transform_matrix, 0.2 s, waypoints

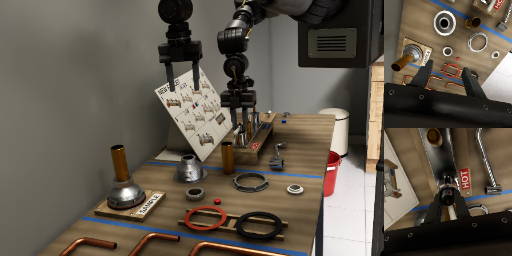R 372 87 121, 0 1 -100, -97 -23 0, 25. L 401 330 319, 0 0 -100, -92 -39 0, 59. Base. Camera -238 1139 553, 58 -75 -33, -81 -58 -10
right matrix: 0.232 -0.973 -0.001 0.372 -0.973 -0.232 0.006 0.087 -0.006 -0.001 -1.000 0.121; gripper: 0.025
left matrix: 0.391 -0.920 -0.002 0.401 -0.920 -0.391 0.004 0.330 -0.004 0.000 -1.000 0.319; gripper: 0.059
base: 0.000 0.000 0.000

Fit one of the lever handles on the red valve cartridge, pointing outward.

right matrix: 0.230 -0.973 -0.001 0.372 -0.973 -0.230 0.002 0.086 -0.002 0.000 -1.000 0.120; gripper: 0.037
left matrix: 0.390 -0.921 0.003 0.401 -0.921 -0.390 0.005 0.329 -0.003 -0.005 -1.000 0.319
base: 0.000 0.000 -0.001
